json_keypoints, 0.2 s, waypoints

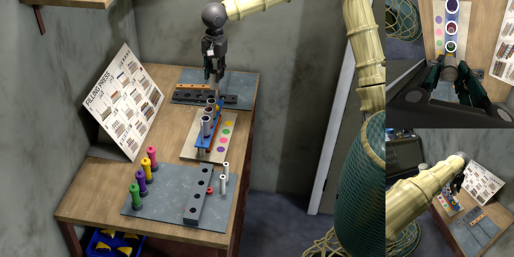R 678 -277 264, 0 1 -100, 97 -26 0, 33. Camera 405 997 1140, 21 -72 -66, -97 -25 -3
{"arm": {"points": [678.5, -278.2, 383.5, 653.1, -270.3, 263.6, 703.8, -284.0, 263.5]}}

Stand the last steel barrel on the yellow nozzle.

{"arm": {"points": [681.0, -289.6, 341.9, 658.1, -283.1, 221.9, 704.1, -295.6, 221.9]}}
